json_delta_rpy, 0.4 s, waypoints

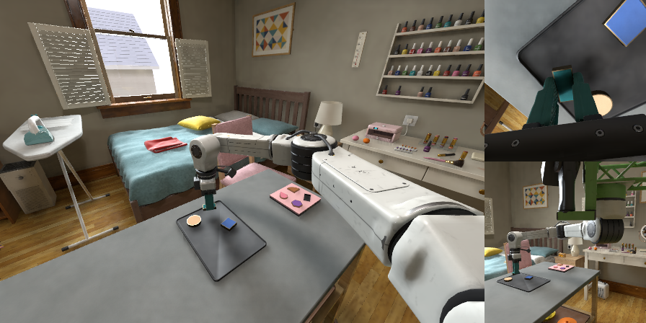R 870 -302 43, 0 0 -100, -68 73 0, 23. Base. Camera 488 115 488, 45 -78 -44, -87 -50 0

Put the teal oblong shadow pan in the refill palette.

{"arm": {"position": {"x": -115.9, "y": -101.4, "z": 27.3}, "rotation": {"roll": 0.2, "pitch": -0.1, "yaw": 21.5}, "grip": 0.19}, "base": {"forward": 0.0, "left": -0.1, "turn_left": 0.0}}
